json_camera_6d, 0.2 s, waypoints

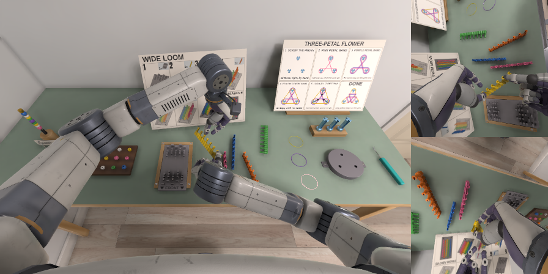R 34 70 614, 24 -54 80, -41 69 59, 7, tips 14 31 124, 16 62 125, 6 43 66, -9 40 59, -20 35 60. L 17 -20 628, -47 67 58, -75 5 -66, 6, tips 15 -32 124, 16 -63 126, 6 -44 74, -10 -40 66, -22 -40 59. Base. Head 0 53. Camera 633, 0 -60 -80
{"right": {"position": [0.034, 0.070, 0.614], "rotation": [0.878, 0.476, 0.054, -0.412, 0.692, 0.593], "gripper": 0.007, "thumb": [0.014, 0.031, 0.124], "index": [0.016, 0.062, 0.125], "middle": [0.006, 0.043, 0.066], "ring": [-0.009, 0.040, 0.059], "little": [-0.020, 0.035, 0.060]}, "left": {"position": [0.017, -0.020, 0.628], "rotation": [0.469, 0.740, -0.483, -0.751, 0.046, -0.659], "gripper": 0.006, "thumb": [0.015, -0.032, 0.124], "index": [0.016, -0.063, 0.126], "middle": [0.006, -0.044, 0.074], "ring": [-0.010, -0.040, 0.066], "little": [-0.022, -0.040, 0.059]}, "base": [0.000, 0.000, 0.000], "head": [0.000, 0.921]}

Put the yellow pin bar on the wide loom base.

{"right": {"position": [0.024, 0.069, 0.614], "rotation": [0.885, 0.465, 0.029, -0.378, 0.680, 0.628], "gripper": 0.000, "thumb": [0.016, 0.042, 0.121], "index": [0.017, 0.052, 0.122], "middle": [0.006, 0.043, 0.066], "ring": [-0.009, 0.040, 0.059], "little": [-0.019, 0.035, 0.060]}, "left": {"position": [0.013, -0.013, 0.632], "rotation": [0.469, 0.739, -0.484, -0.751, 0.045, -0.659], "gripper": 0.007, "thumb": [0.015, -0.031, 0.124], "index": [0.015, -0.062, 0.126], "middle": [0.006, -0.044, 0.074], "ring": [-0.010, -0.040, 0.066], "little": [-0.021, -0.040, 0.059]}, "base": [0.000, 0.000, 0.000], "head": [0.000, 0.921]}
